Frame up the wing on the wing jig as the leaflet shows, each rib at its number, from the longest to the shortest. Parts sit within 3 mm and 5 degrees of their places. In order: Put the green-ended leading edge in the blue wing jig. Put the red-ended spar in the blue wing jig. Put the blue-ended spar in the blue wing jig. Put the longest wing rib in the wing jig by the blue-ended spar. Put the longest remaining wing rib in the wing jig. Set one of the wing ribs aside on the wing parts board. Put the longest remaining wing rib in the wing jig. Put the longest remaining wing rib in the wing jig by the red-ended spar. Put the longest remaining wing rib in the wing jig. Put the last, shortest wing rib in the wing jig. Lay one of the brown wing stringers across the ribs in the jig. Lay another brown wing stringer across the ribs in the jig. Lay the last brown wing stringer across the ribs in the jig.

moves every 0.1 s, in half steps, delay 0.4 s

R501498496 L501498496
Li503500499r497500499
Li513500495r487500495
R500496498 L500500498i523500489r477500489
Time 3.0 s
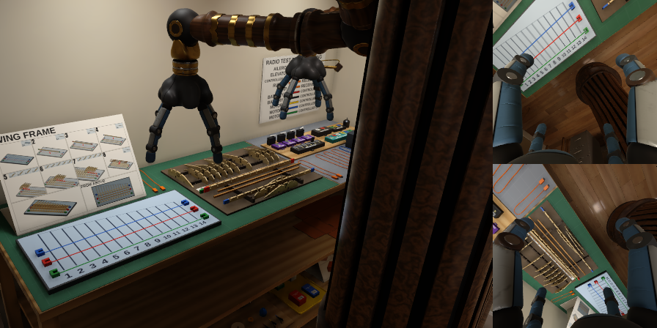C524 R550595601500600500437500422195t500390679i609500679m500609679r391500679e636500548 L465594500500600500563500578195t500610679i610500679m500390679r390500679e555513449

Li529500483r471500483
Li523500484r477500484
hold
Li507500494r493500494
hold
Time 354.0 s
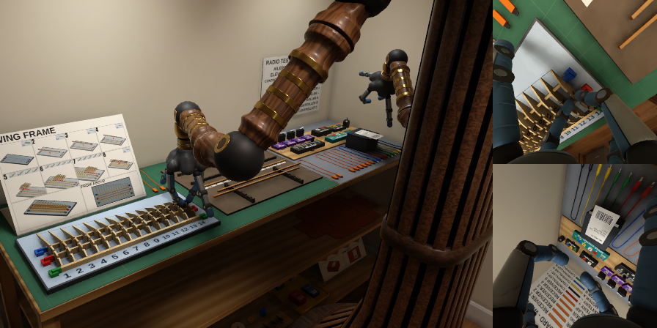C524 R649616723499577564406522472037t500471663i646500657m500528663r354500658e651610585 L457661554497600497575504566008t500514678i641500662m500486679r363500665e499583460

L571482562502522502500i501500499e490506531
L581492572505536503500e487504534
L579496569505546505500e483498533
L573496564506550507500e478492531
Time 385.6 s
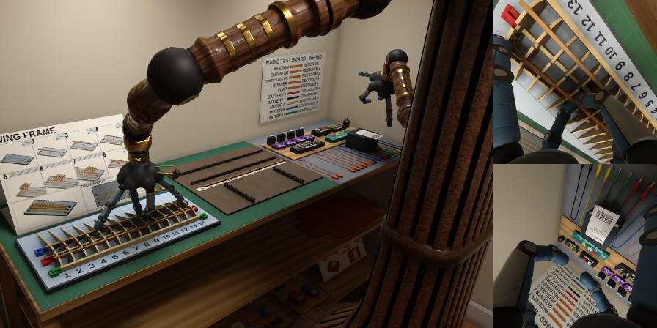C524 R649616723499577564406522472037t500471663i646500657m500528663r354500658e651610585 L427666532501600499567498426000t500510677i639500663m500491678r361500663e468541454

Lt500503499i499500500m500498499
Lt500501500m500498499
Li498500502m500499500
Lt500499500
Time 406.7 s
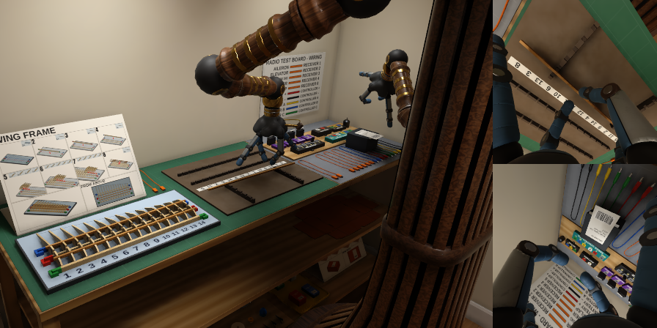C524 R649616723499577564406522472037t500471663i646500657m500528663r354500658e651610585 L527657632500600500564500423016t500520679i646500658m500484679r354500657e479559543

Lt500499500i501500500m500498501r501500501
L500502498t500500501i501500500m500497501r500500499
L500516498
L498528500r496500497
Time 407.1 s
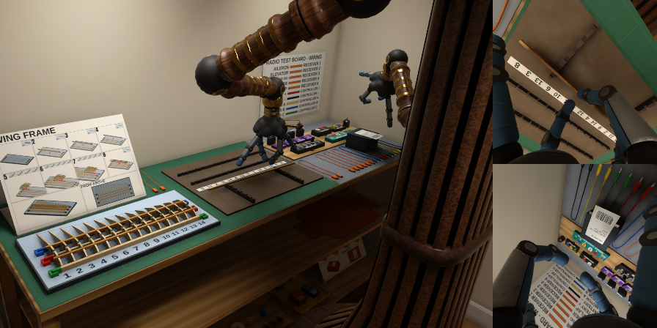C524 R649616723499577564406522472037t500471663i646500657m500528663r354500658e651610585 L527657632500600500564500423007t500515678i645500658m500488678r354500658e480559543

L500536498r497500497
L502536498r495500496e512510508
L500528498r498500498
L500518498
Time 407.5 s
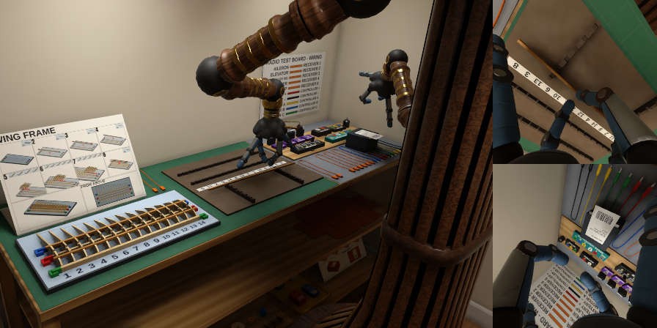C524 R649616723499577564406522472037t500471663i646500657m500528663r354500658e651610585 L527660633500600500564500424010t500515679i646500658m500486679r358500661e481560543

L499512496
L502508498
hold
L500500498
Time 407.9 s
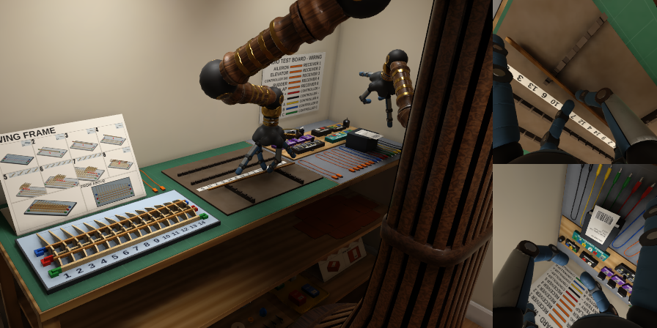C524 R649616723499577564406522472037t500471663i646500657m500528663r354500658e651610585 L527667633500600500564500423010t500515679i646500658m500485679r354500657e483562544

hold
hold
Lt500495499m500503500
Lt500494499m500505500
hold
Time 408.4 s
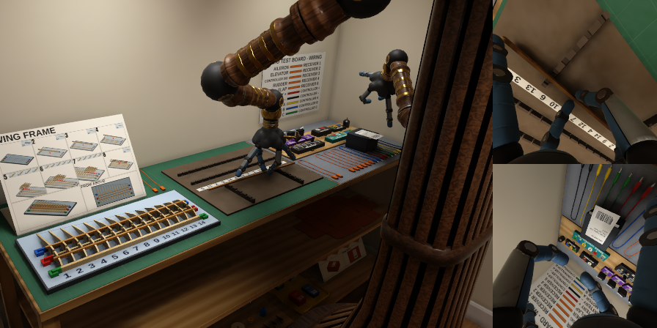C524 R649616723499577564406522472037t500471663i646500657m500528663r354500658e651610585 L527668633500600500564500423010t500515679i646500658m500485679r354500657e483563544

Lt500497500m500503500
Lt500492495i499500501m500513492r502500502
Lt500481486i496500504m500529478r507500506
Lt500471477i492500507m500542463
Lt500471477i491500507r508500506
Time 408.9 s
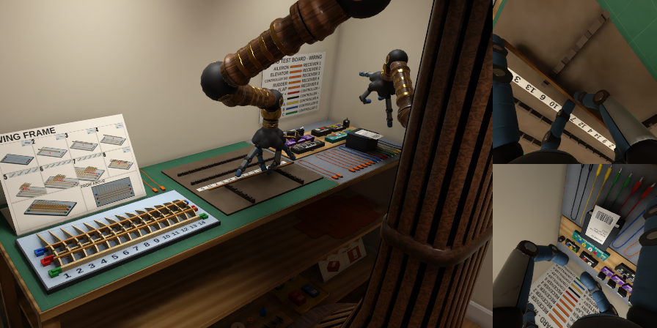C524 R649616723499577564406522472037t500471663i646500657m500528663r354500658e651610585 L527668633500600500564500423003t500511679i646500658m500488680r354500657e483563544

Li492500507r508500506
Li492500506r508500506
L502494498t500472479i492500505r508500505
L502482498i492500505r508500505
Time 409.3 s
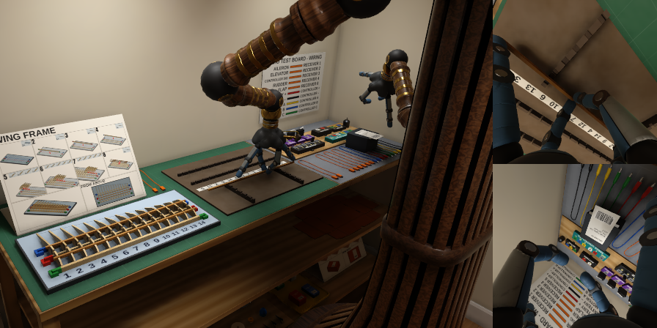C524 R649616723499577564406522472037t500471663i646500657m500528663r354500658e651610585 L527668633500600500564500423000t500509677i641500662m500490678r360500662e483563544

L499466496i492500505r508500505
L494448491i492500505r508500505
L483438479e468470485
L457446452e453468455
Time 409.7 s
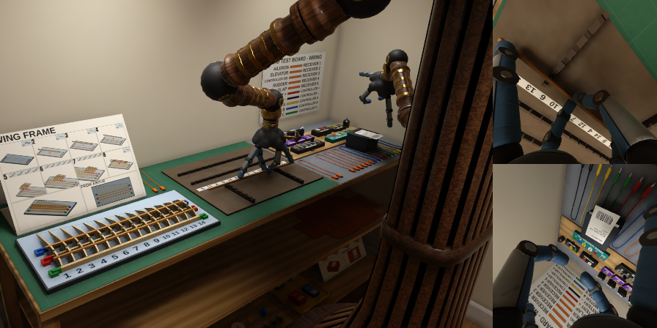C524 R649616723499577564406522472037t500471663i646500657m500528663r354500658e651610585 L527668633500600500564500423000t500509677i634500667m500490678r366500667e483563544

L434464422e448476423
L418484407e450482403
L413496400e457482397
L412500399498498500500e462480394
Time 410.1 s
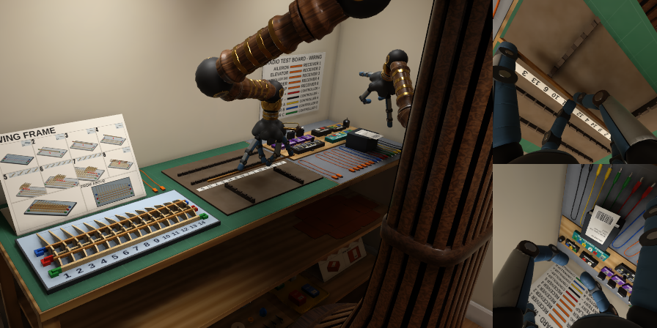C524 R649616723499577564406522472037t500471663i646500657m500528663r354500658e651610585 L524656630500600501564501423000t500509677i633500668m500490678r367500668e475557538

L414500398e469478394
L413500400e475474397
L413498402498498498500e480470400
L413498402e486468401
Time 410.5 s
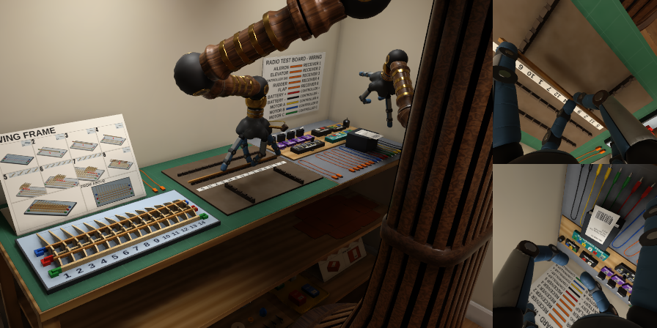C524 R649616723499577564406522472037t500471663i646500657m500528663r354500658e651610585 L506653610500600501564501424000t500509677i633500668m500490678r367500668e465553514

L414500400498498500500e491468404
L414500400e496466409
L415498402498498500500e501464412
L413498404e504464417
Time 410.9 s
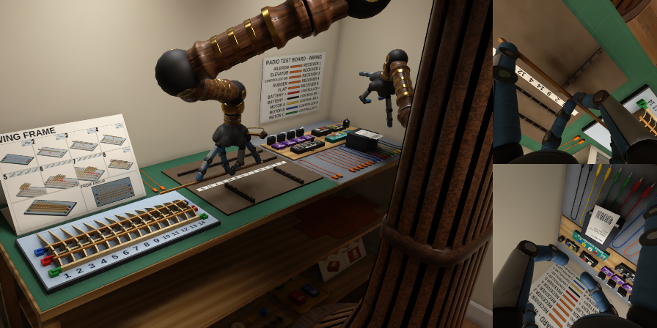C524 R649616723499577564406522472037t500471663i646500657m500528663r354500658e651610585 L487653588501600501565500424000t500509677i633500668m500490678r367500668e461546490

L415500402498498500500e507464421
L415498402498496500500e510466426
L415496402e512466434
L415498404e513468440
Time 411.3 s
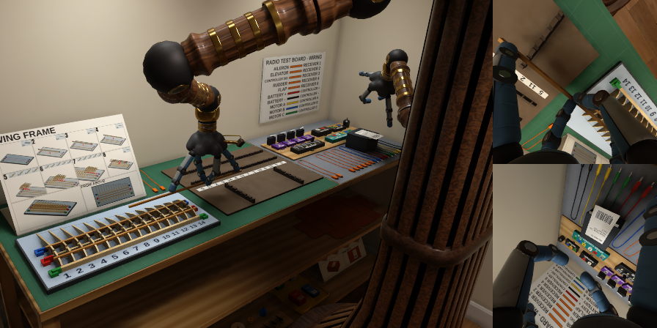C524 R649616723499577564406522472037t500471663i646500657m500528663r354500658e651610585 L468653566500600501566500425000t500509677i633500668m500490678r367500668e461539469

L421500409e515474448
L429502419e514482460
L443510435e510492473
L464522459e508504488
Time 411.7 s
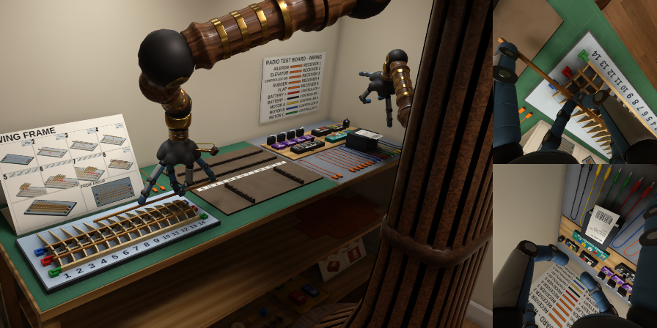C524 R649616723499577564406522472037t500471663i646500657m500528663r354500658e651610585 L448653545501600500567500426000t500509677i633500668m500490678r367500668e464531453

L483526479e504514501
L496520493e503514505
L502512498500500502500e501510504
L504504499
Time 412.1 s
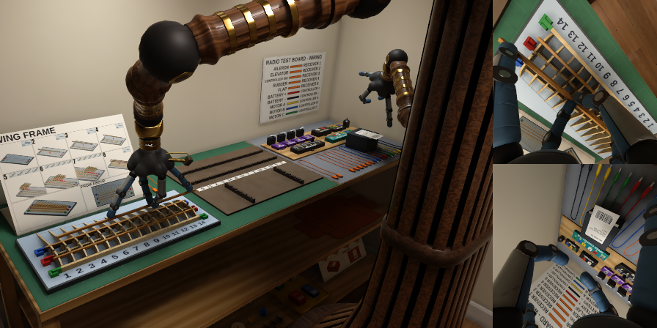C524 R649616723499577564406522472037t500471663i646500657m500528663r354500658e651610585 L434656528501600500567500426000t500509677i633500668m500490678r367500668e467530446

hold
hold
hold
hold
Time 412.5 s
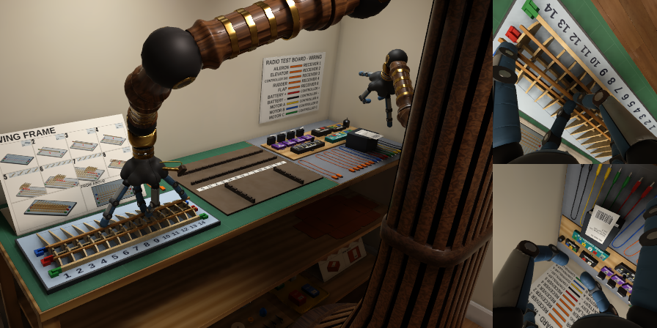C524 R649616723499577564406522472037t500471663i646500657m500528663r354500658e651610585 L432660526500600500567500426000t500509677i633500668m500490678r367500668e467532447

hold
L503498503
L505498503
hold
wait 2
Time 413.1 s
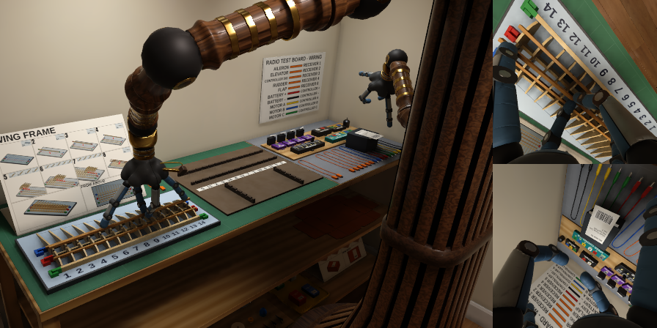C524 R649616723499577564406522472037t500471663i646500657m500528663r354500658e651610585 L432660527500600500568500426000t500509677i633500668m500490678r367500668e467532447

L502504500498502498500
L502510498495504497500
L502512498
L504508499
L504504499
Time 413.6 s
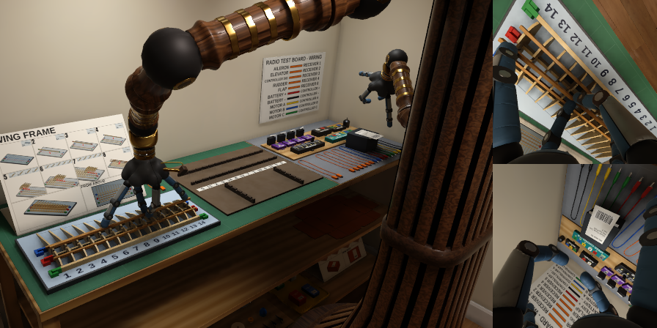C524 R649616723499577564406522472037t500471663i646500657m500528663r354500658e651610585 L432660527500600500567500426000t500509677i633500668m500490678r367500668e467532447

L502502500500500500500
L500500502
L499498504
L499500504
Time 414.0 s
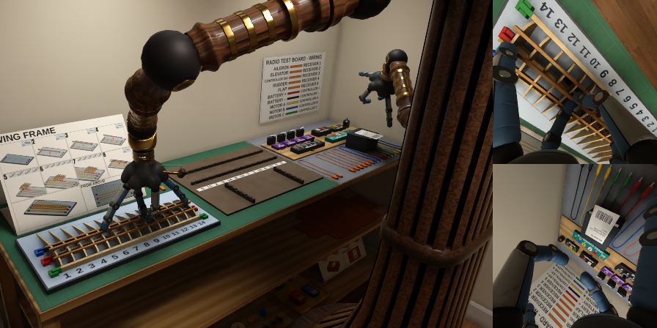C524 R648616723499577564406522472037t500471663i646500657m500528663r354500658e651610585 L433663527502600498566498425000t500509677i633500668m500490678r367500668e467533449

L499500504
L502500502
L504502499
L505504497
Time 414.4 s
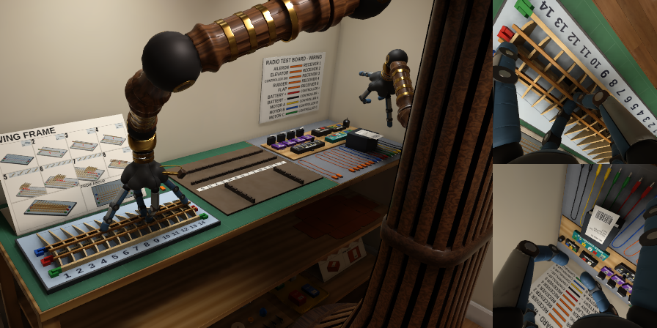C524 R649616723499577564406522472037t500471663i646500657m500528663r354500658e651610585 L432663527502600498566497425000t500509677i633500668m500490678r367500668e466534450

L505504497i492500505r508500505
hold
hold
L504498499
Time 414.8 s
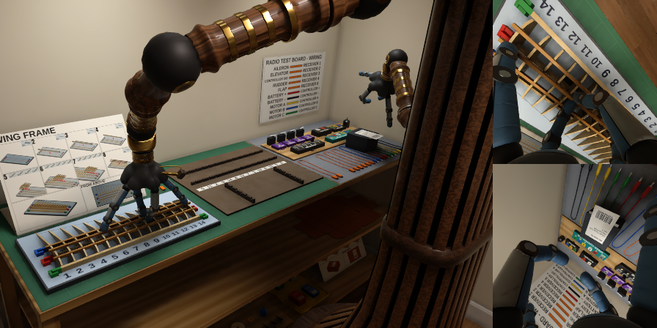C524 R649616723499577564406522472037t500471663i646500657m500528663r354500658e651610585 L432664527502600498566497425000t500509677i633500668m500490678r367500668e467534450

hold
hold
Lt500478485i494500504m500532475r506500504
Lt500492496i498500501m500512493r502500501
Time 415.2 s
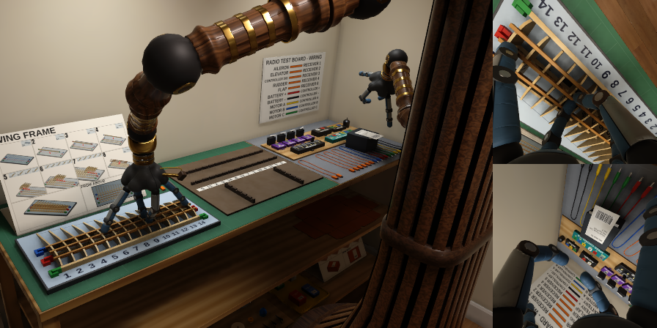C524 R649616723499577564406522472037t500471663i646500657m500528663r354500658e651610585 L432665527502600498566497425000t500509677i633500668m500490678r368500668e467535450

Lt500501500i499500500m500499500r501500500
Li499500500m500499500r501500500
Lt500502499i500500501m500499499r500500501
Lt500502499i499500501m500499499r501500501
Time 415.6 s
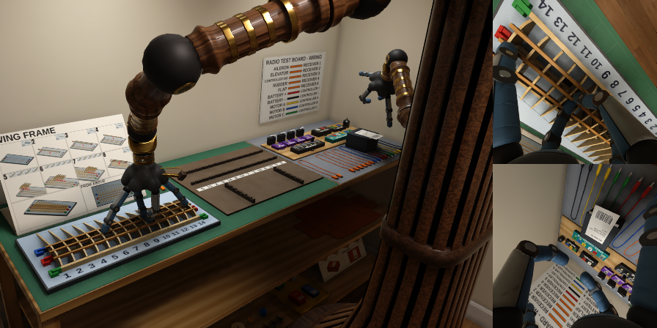C524 R649616723499577564406522472037t500471663i646500657m500528663r354500658e651610585 L432665527502600498566497425000t500509678i633500668m500490678r367500668e467535450

Li499500501m500498499r501500501
Li499500500r501500500
Li499500500r501500501
L502498498i502500499
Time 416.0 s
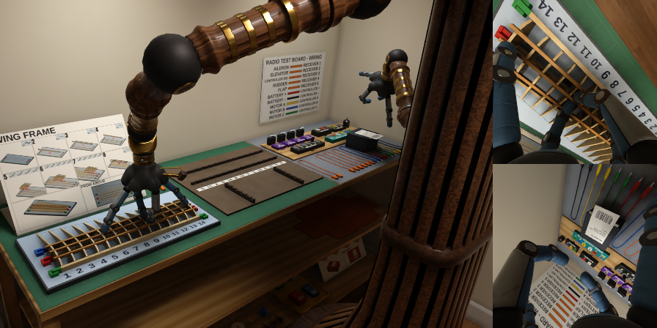C524 R649616723499577564406522472037t500471663i646500657m500528663r354500658e651610585 L433665527502600498566497425005t500512677i635500667m500487678r366500667e467535450

L502496498i502500498r502500501
L502494500r502500501
L502488502i503500497
L502482500i504500496
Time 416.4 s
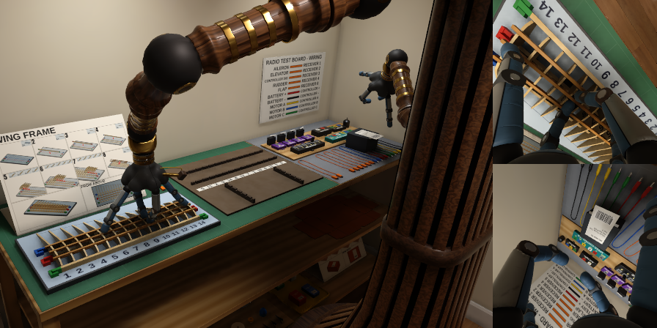C524 R649616723499577564406522472037t500471663i646500657m500528663r354500658e651610585 L433664527502600499566497425007t500513677i631500670m500486678r366500667e467535449

L502476500t500501501i506500495r496500498
L502472500t500502501i512500491m500499501r491500494e494480499
L502472500t500502501i515500489r490500492
L502480500t500502501i512500491r492500493
